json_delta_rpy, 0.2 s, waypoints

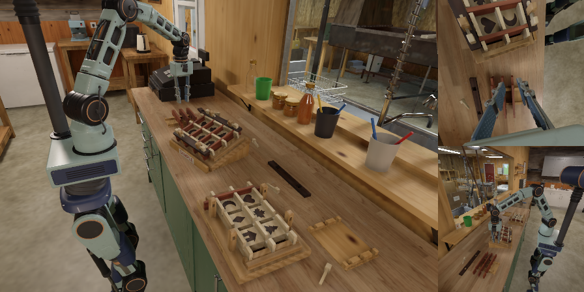R 457 308 187, 0 -1 -100, -98 -19 0, 32. Base. Camera 88 -966 650, 36 79 -49, 92 -40 2

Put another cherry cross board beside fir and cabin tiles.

{"arm": {"position": {"x": -0.4, "y": 57.6, "z": -14.9}, "rotation": {"roll": 0.2, "pitch": -0.4, "yaw": -5.7}}, "base": {"forward": 0.0, "left": -0.2, "turn_left": 0.0}}
